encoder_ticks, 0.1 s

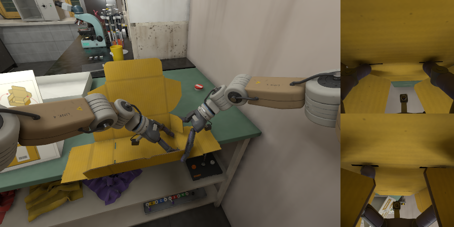R joints 97 27 -116 66 -28 46 -30, 511 -110 22, -4 74 -67, -100 -5 1, 126, tips 0 -102 126, 0 101 130. L joints 97 -6 -124 53 -13 33 0, 505 -115 15, 3 -71 -71, 100 4 0, 67, tips 0 41 146, 0 -42 146. Torso joints 381. Base. Head -12 38. Camera 121 -19 462, 77 -16 -62, -21 -98 0
3154,2360,727,2800,1734,2573,1701,126,0,-102,126,0,101,130,3154,1976,637,2650,1898,2420,2053,67,0,41,146,0,-42,146,381,0,0,2048,1912,2479

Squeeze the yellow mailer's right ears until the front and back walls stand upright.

3182,2354,728,2823,1710,2552,1722,126,0,-101,126,0,102,129,3148,1970,638,2651,1899,2405,2055,69,0,43,145,0,-43,148,381,0,0,2048,1913,2479
